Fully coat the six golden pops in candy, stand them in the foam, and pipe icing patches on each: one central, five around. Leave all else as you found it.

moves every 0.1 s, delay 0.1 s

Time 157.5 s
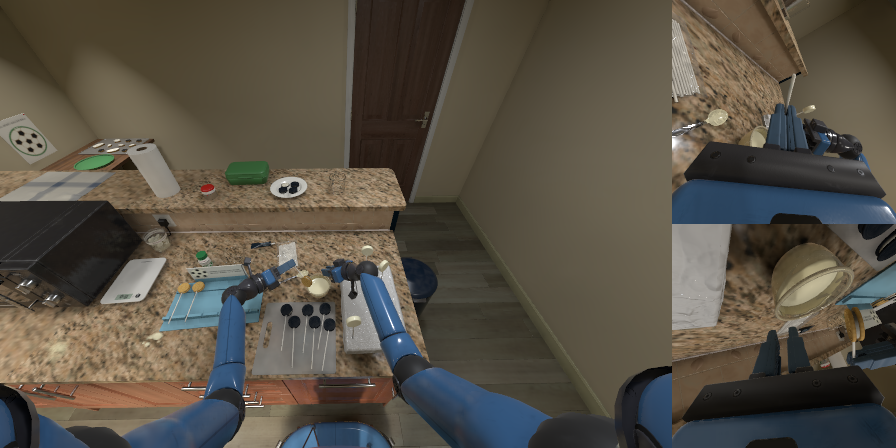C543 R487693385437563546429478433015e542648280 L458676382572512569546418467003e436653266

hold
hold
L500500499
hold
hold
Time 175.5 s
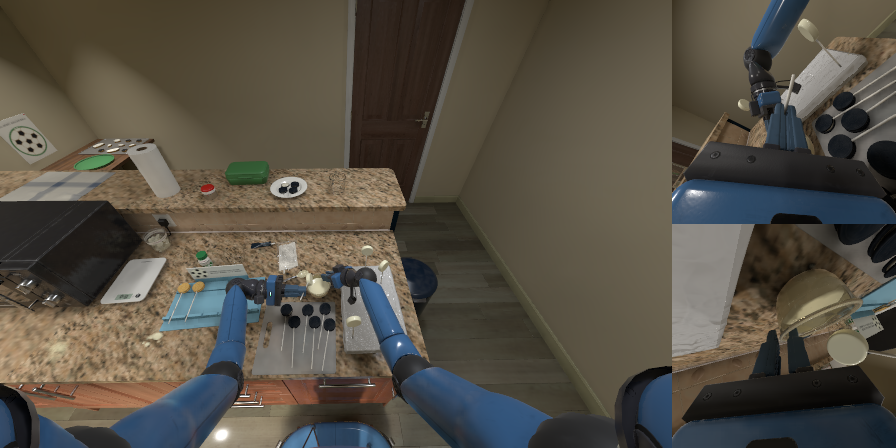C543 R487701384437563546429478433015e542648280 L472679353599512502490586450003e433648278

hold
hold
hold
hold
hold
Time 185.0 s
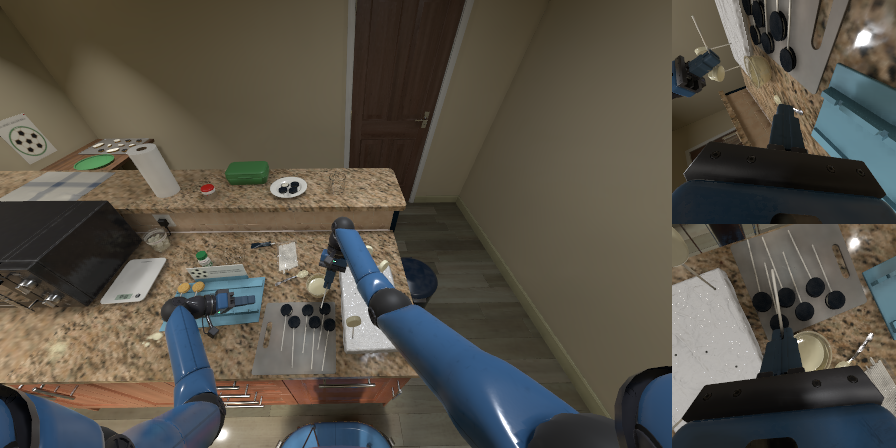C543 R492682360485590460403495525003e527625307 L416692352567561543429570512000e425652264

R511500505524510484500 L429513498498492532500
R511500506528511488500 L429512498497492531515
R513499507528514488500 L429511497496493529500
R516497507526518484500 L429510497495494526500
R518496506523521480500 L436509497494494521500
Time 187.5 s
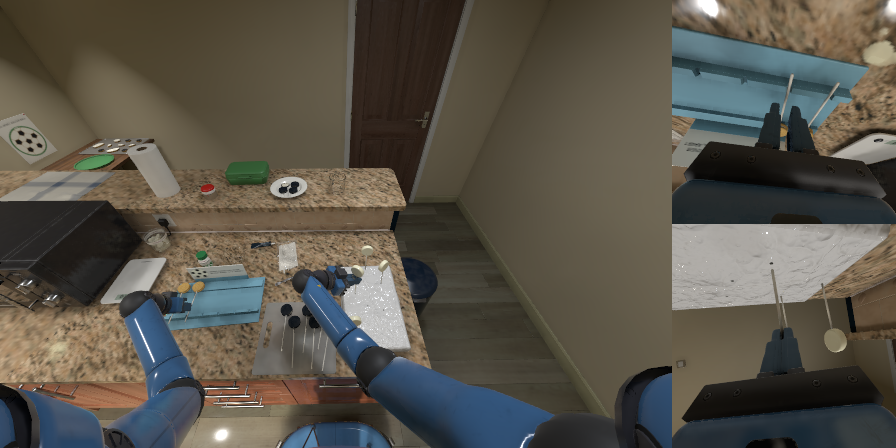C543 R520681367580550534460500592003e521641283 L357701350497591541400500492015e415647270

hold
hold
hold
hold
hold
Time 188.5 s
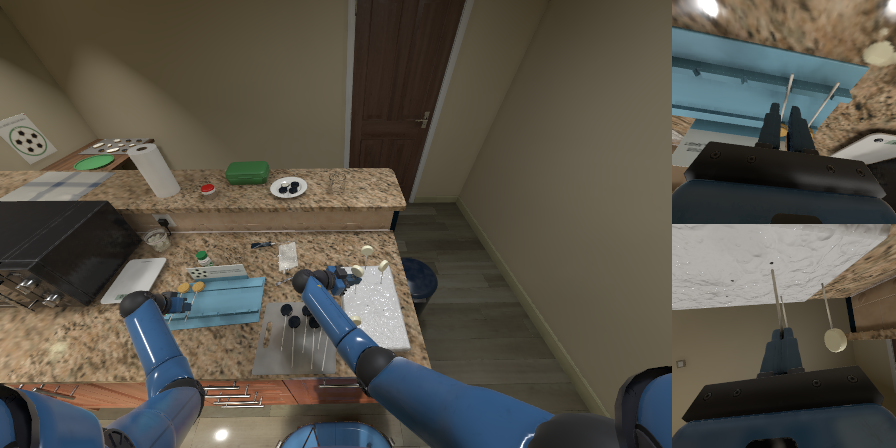C543 R520681367580550534460500592003e521641283 L357701350497591541400500492015e415647270

R500505499501500500500
R500506500
R501504500
R501502500
R501501500
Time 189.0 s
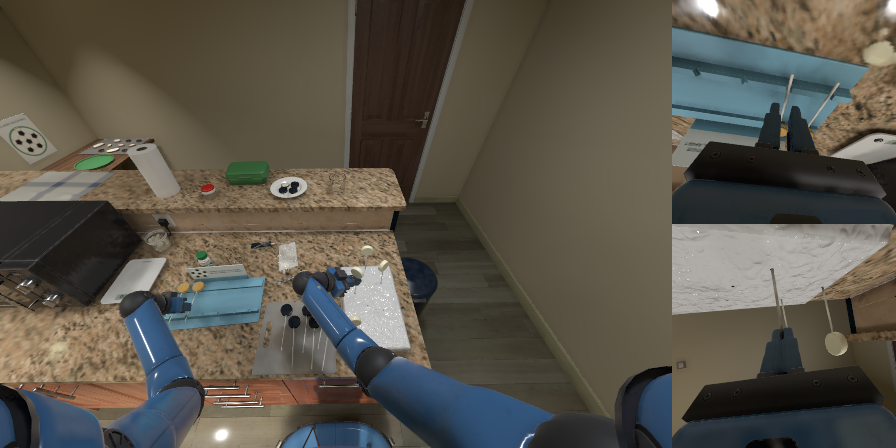C543 R520683366580550535460500592003e521641283 L357701350497591541400500492015e415647270

R502501500
R502502500
R501502500
R500502500
R500504500
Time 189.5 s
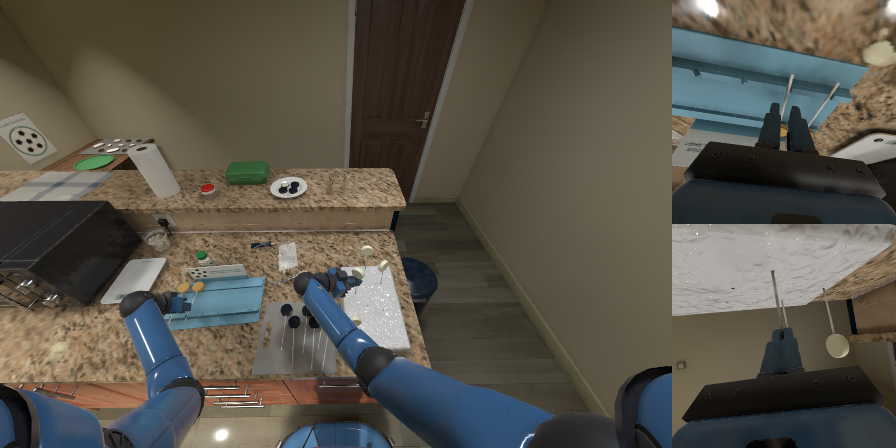C543 R521684367580550535460500592003e521641283 L357701350497591541400500492015e415647270

R500506500
R500504500
hold
hold
hold
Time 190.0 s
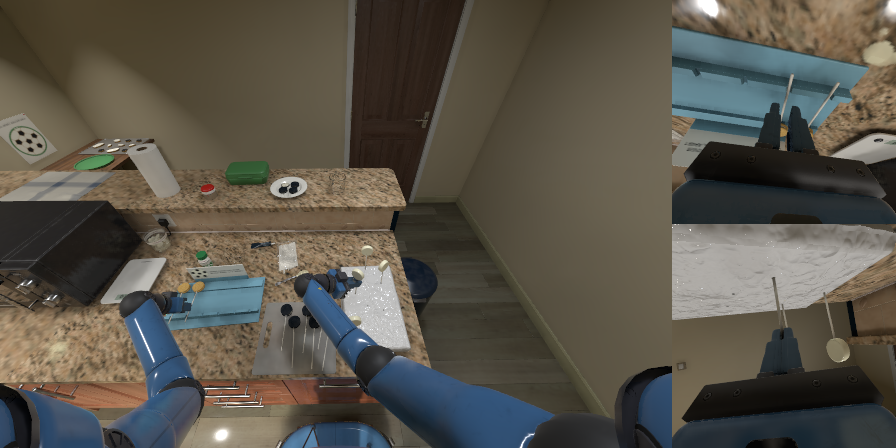C543 R521686367580550535460500592003e521641283 L357701350497591541400500492015e415647270

hold
hold
hold
hold
hold
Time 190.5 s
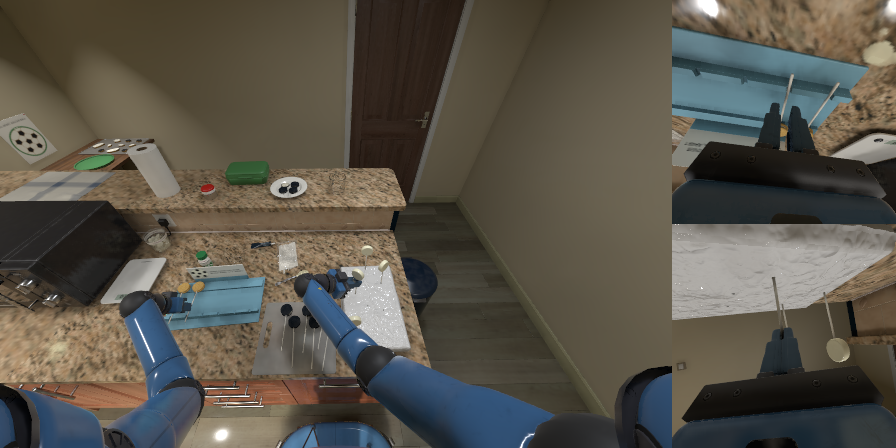C543 R521686367580550535460500592003e521641283 L357701350497591541400500492015e415647270

hold
R500505500 L499509503500499500500
R500510500 L498517506
R501509501498500502500 L499520508
R502507503496500504500 L499517508
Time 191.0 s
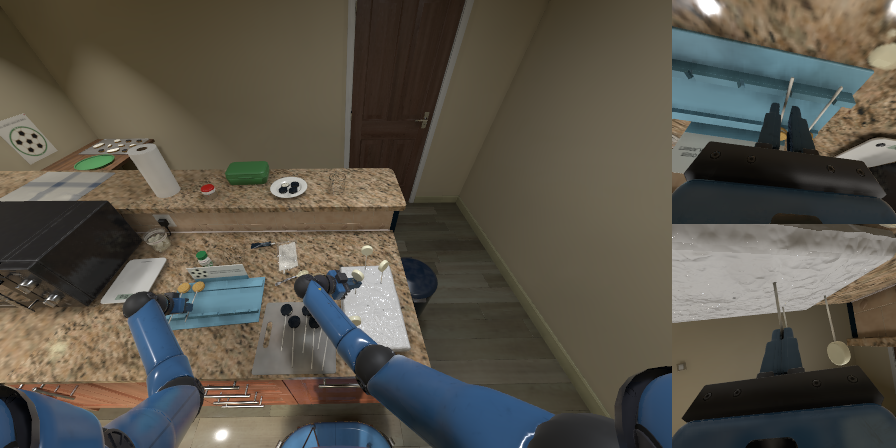C543 R521689367579550534460500592003e520640284 L356706352497591541400500491015e414646272

R502504502497500503500 L500510504
hold
hold
R500500499500500500512 L500499499500500500491
hold
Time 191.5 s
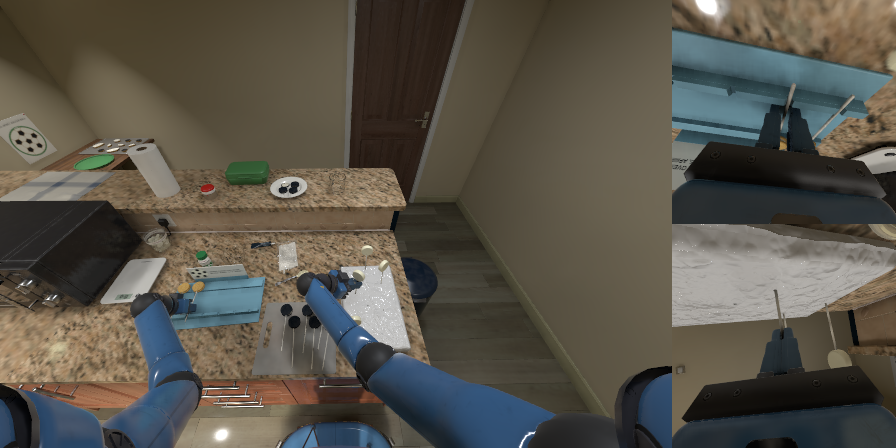C543 R521691367578554533460502592003e521640285 L356710353497591541400500491015e413646273

hold
hold
hold
hold
hold
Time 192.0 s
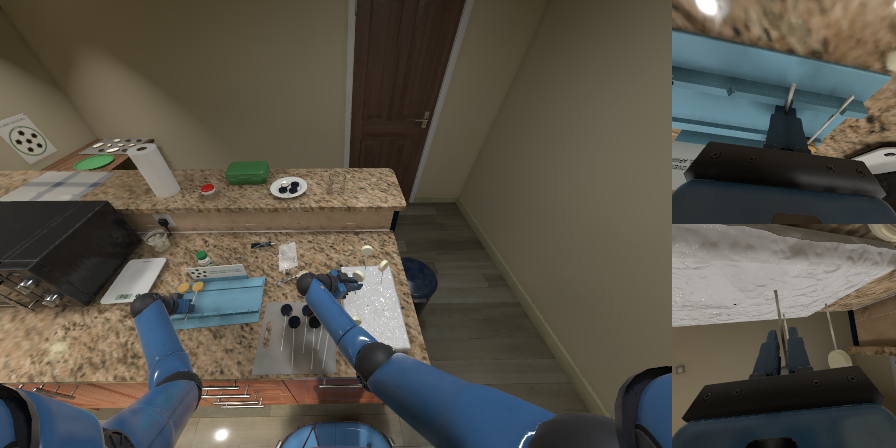C543 R521691367578554533460502592015e521640285 L356710353497591541400500491003e413645272

hold
hold
hold
hold
R490499496500498500500 L500492499501500501500
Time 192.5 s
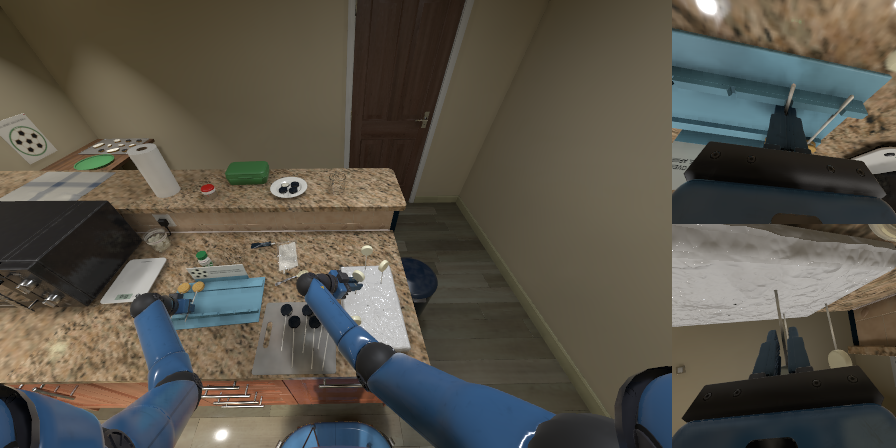C543 R521691367578554533460502592015e521640285 L356710353497591541400500491003e413645273

R479500492498495501500 L500483497502500502500
R474502493490489506500 L501475495503501504500
R474503496481484511500 L504469495504502508500
R478504502477480514500 L520468498503505514500
R482505507476476516500 L538470501502509519500
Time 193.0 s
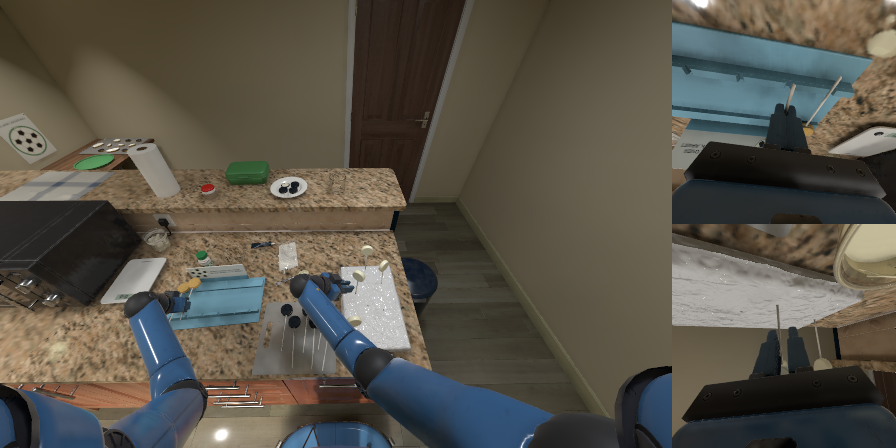C543 R510692365564569535442513581015e522642282 L358698352489588545401491493003e422650266

R485505509478474518500 L550477505500512523500
R486504510482472519500 L556484507498514525500
R486503511486469518500 L559490509497516526500
R485502511490468518500 L559493510497518526500
R484501511495467518500 L559494510497520526500
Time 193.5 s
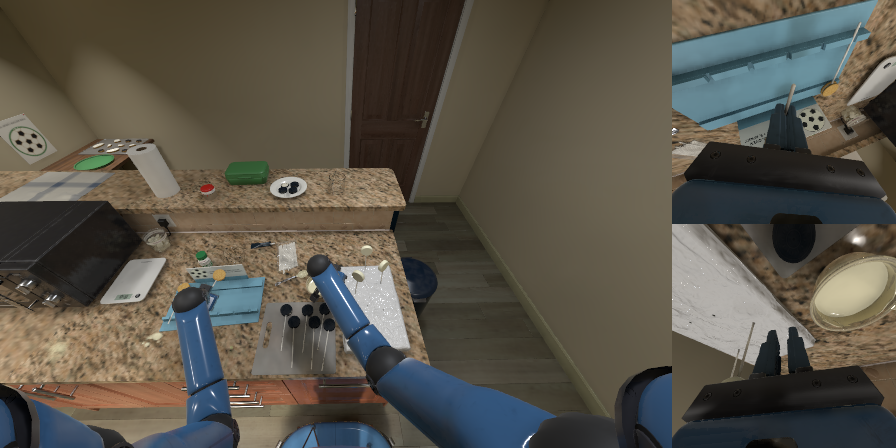C543 R500694370519594529406509534015e529643284 L386688355463578550416449518003e439656251

R484501512499467519500 L559494510498521526500
R485500514503469518500 L560494511499522526500
R487499515505474515500 L562494512500523526500
R492499510504485509500 L562494512501523525500
L562494512502523523500
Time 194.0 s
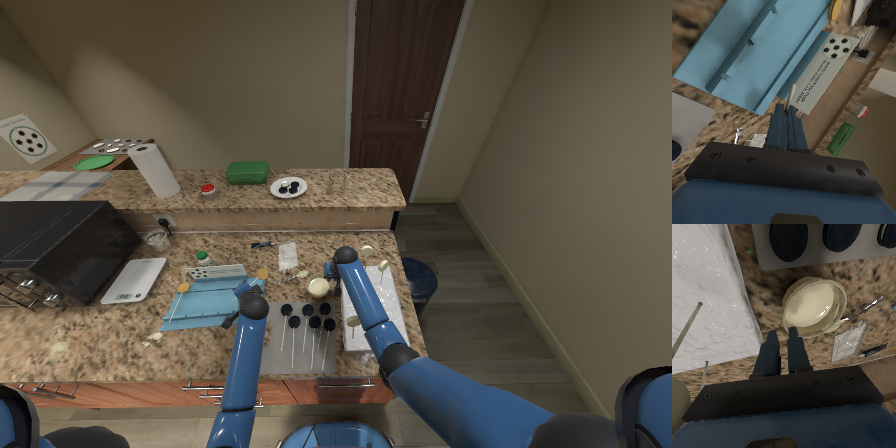C543 R493694378474592528404479480015e535644286 L420685360452557566465418545003e443656241

L562495512503522520500
R500500499500500500500 L561495511504521518500
L554496509503518514500
L543497508502513509500
L524498505502507504500
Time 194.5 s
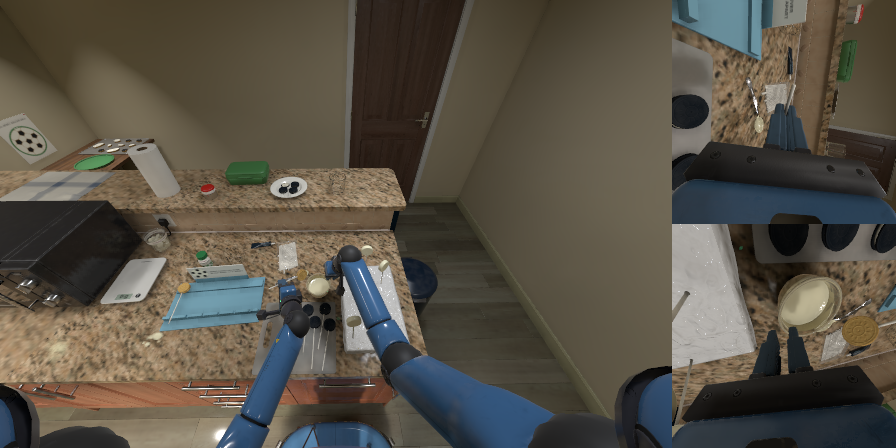C543 R493694378472592529405478478015e536644286 L450682365462539584509411545003e443656241

L507499502
R499500500 L499500500500501500500
hold
hold
L500500500
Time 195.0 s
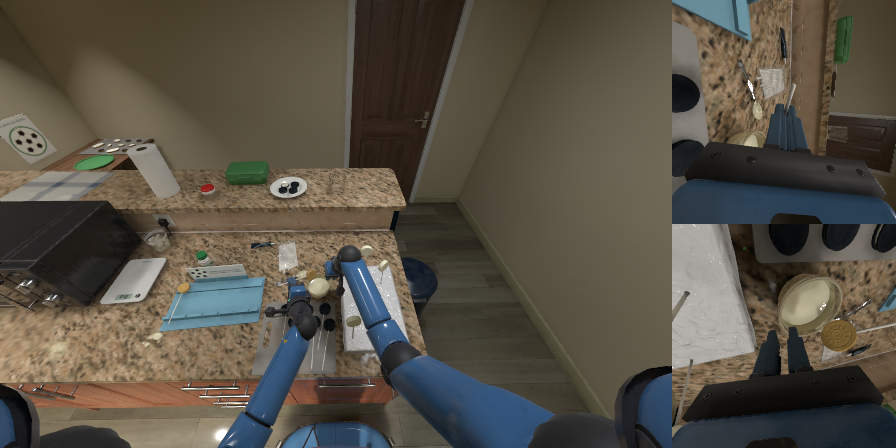C543 R492694378472592529405478478015e536644286 L456681367467536587516411543003e444656242

hold
hold
hold
hold
hold
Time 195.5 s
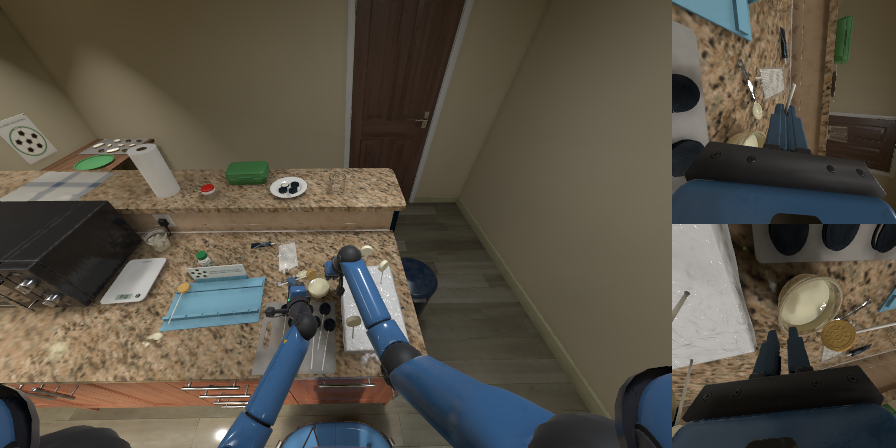C543 R492694378472592529405478478015e535644286 L456682367467536587516411543003e443656242

hold
hold
hold
hold
R499508500
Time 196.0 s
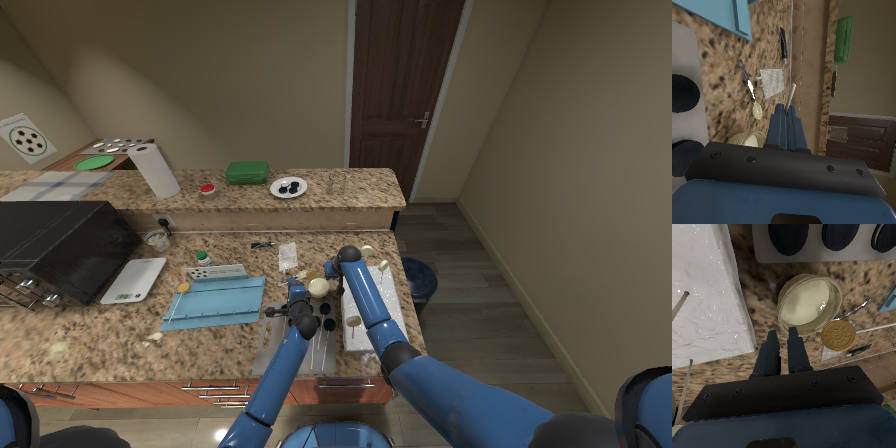C543 R492694378472592529405478478015e536644286 L456682367467536587516411543003e443656242

R497516499
R496518499
R497515499
R498508499
hold
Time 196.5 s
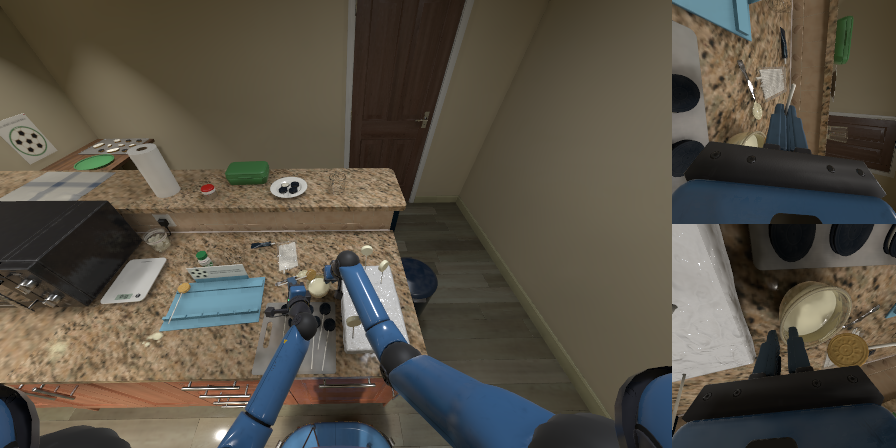C543 R491701378472592529405478478015e535644286 L456682367467536587516411543003e443656242

R500500500
R500500500500499500485
hold
R500499500500500500500
hold
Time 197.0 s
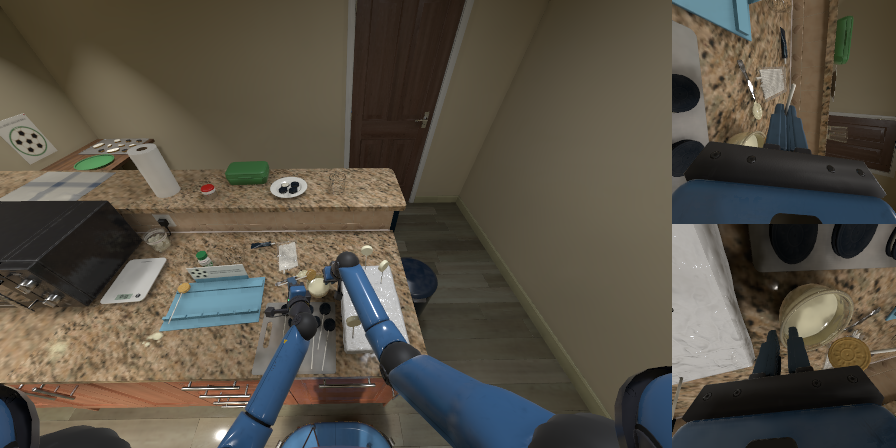C543 R491702378472592528405478477015e535644286 L456682367467536587516411543003e443656242

hold
hold
hold
hold
hold
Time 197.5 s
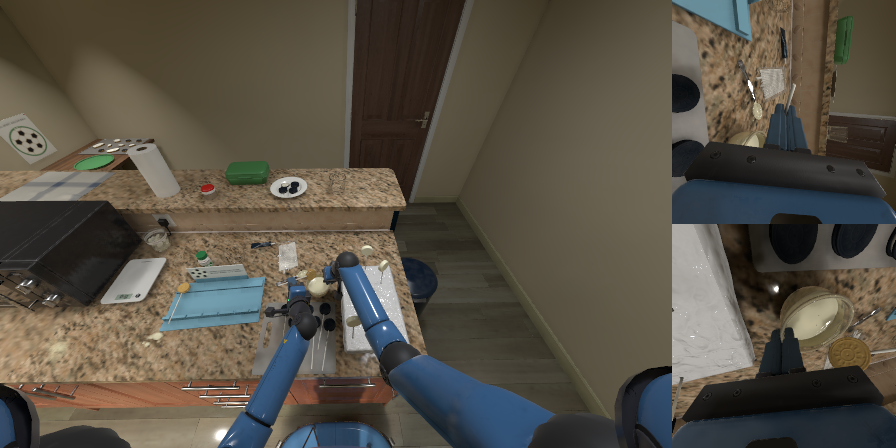C543 R491702378472592528405478477005e535644286 L456682367467536587516411543003e443656242

hold
hold
hold
R500498500
R499497500500500498500
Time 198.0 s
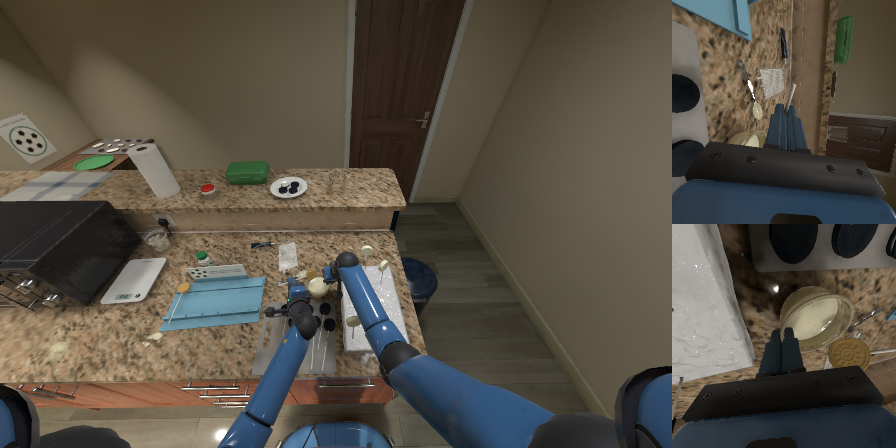C543 R491702378472592528405478477005e535644286 L456682367467536587516411543003e443656242

R498495500500500495500
R496493500499500492500
R495492500499500490500
R493490500499500489500
R493491500498500488500
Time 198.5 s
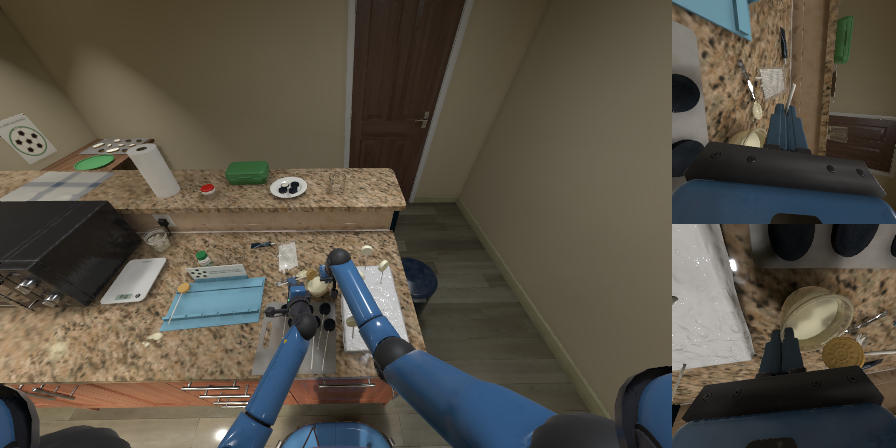C543 R489699378486595527403492477005e529640289 L456682367467536587516411543003e443656242

R492491501498500487500
R493492500499500488500
R494494500499500491500
R496496500499500494500
R498497500500500497500
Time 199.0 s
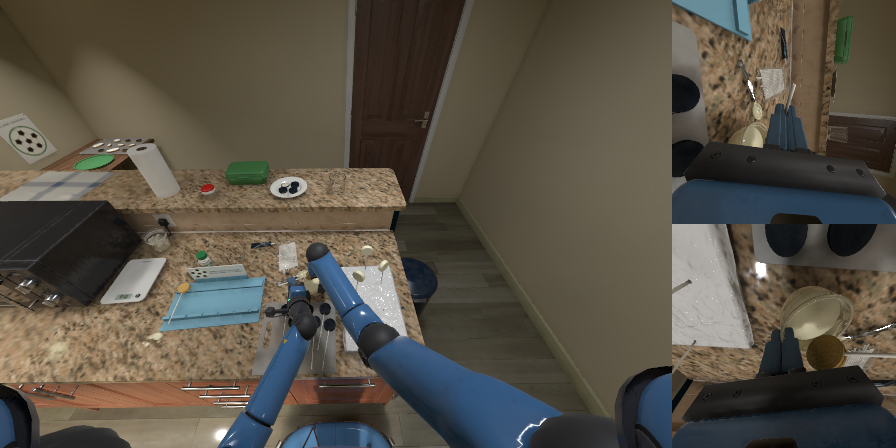C543 R486696378507597524403512477005e521634295 L456682367467536587516411543003e444656242

hold
hold
R500499499
hold
hold
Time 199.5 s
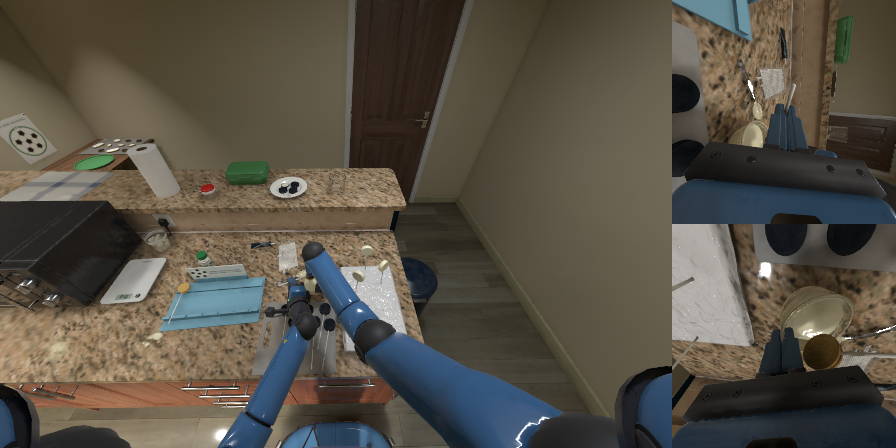C543 R485696379508597525404514477005e520633295 L456682367467536587516411543003e443656242

R500499499
hold
R500499499
hold
hold
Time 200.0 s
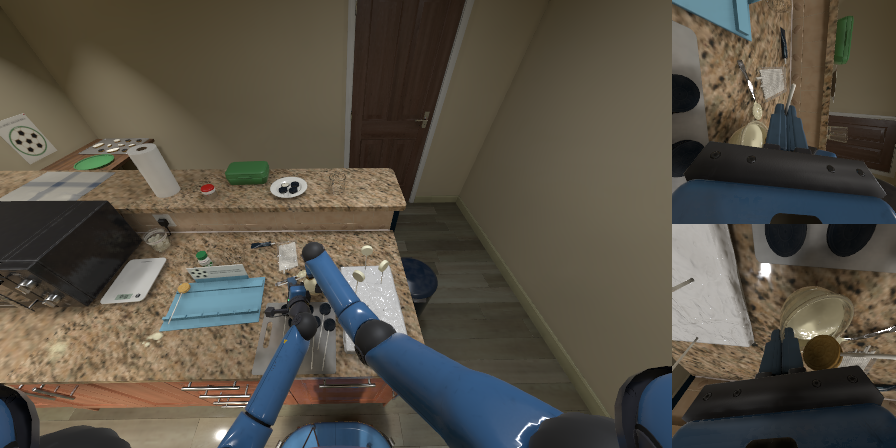C543 R485696378508597525404514477005e521633295 L456682367467536587516411543003e443656242

hold
hold
hold
hold
hold
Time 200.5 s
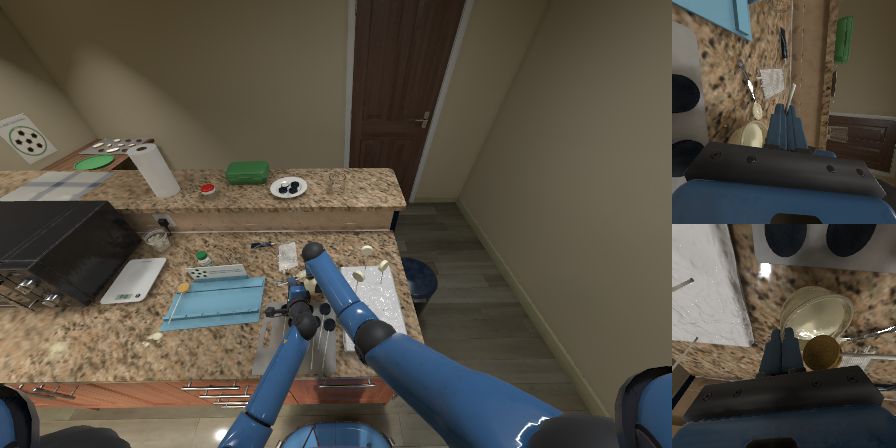C543 R485696378508597525404514477005e521633295 L456682367467536587516411543003e444656242

hold
hold
hold
hold
hold
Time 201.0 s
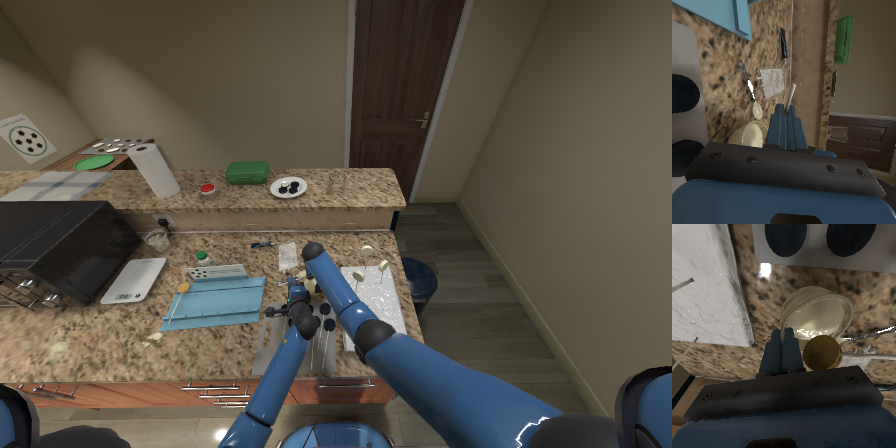C543 R485696378508597525404514477005e521633295 L456682367467536587516411543003e443656242

L500509501499499500500
L500520502498498501500
L500524502498498501500
L501522501
L501521500
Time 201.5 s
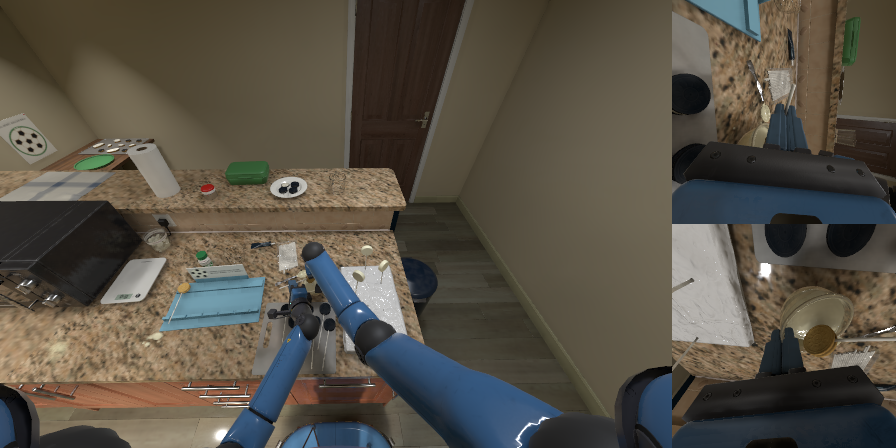C543 R485696378508597525404514477005e521633295 L456690368464538585515412545003e445656245

L500519499
L500510499
hold
hold
L500500500
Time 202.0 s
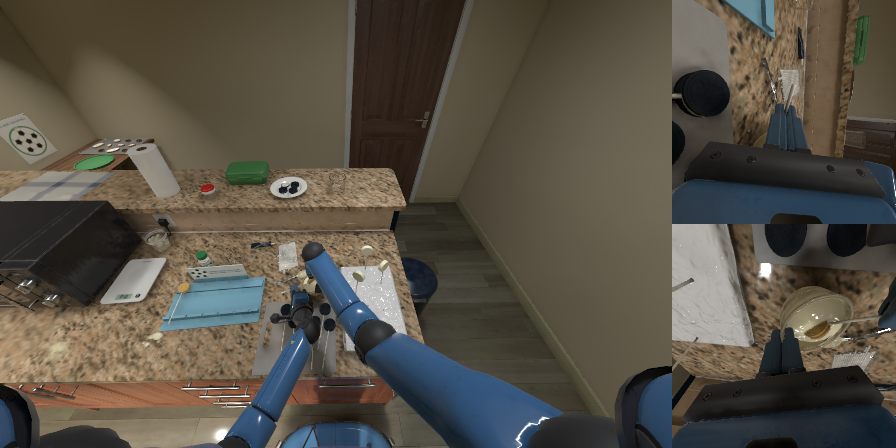C543 R485696378508597525404514477005e521634295 L456696368464538585515412545003e445656246

hold
L500498499500499499500
L501488497502498494500
L502479495504496488500
L502485493501491479500
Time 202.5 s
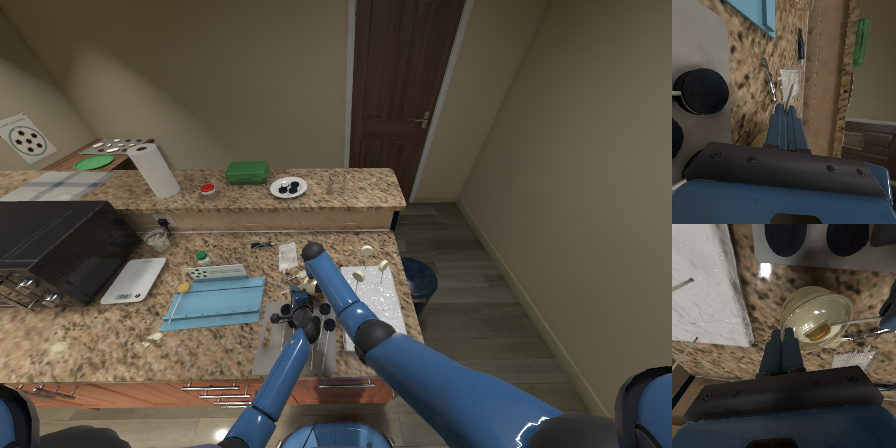C543 R485696378508597525404514477005e521633295 L456694367465538585511411544003e445656245

L502497492497488471500
L504506492494487468500
L505511492492486467500
L507511492490486468500
L509510491489487469500
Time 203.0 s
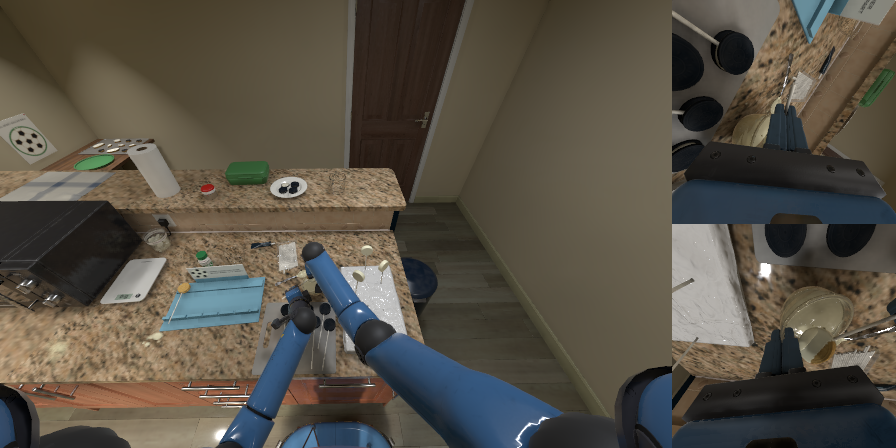C543 R485696378508597525404514477005e521633295 L458693363473561575456423546003e444656245

L510507491488487469500
L511505491486487468500
L512502492485488469500
L511500493484489470500
L510497494482490470500
